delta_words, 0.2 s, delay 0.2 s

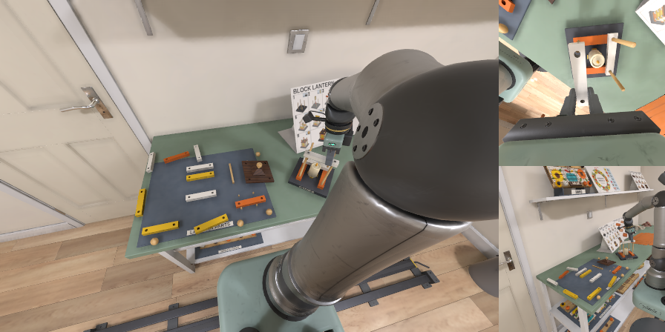R 276 416 392, 16 98 -8, 48 0 88, 21. Base. Camera 588, 0 75 66, 100 0 0

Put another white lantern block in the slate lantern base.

R left 1 down 11 close 21
